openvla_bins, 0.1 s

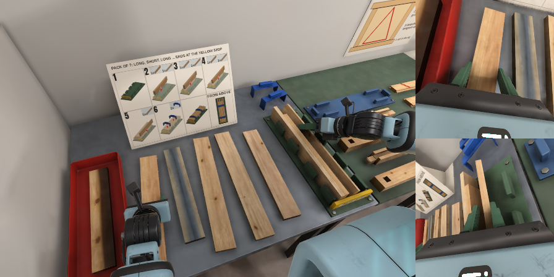R 357 -41 868, -56 -2 83, 83 8 56, 25. L -172 193 721, -16 -6 99, 98 -16 15, 57. Base. Camera 699, 1 -63 -77

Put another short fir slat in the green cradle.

128 128 128 128 128 128 59 128 127 128 128 128 128 110 128 128 128
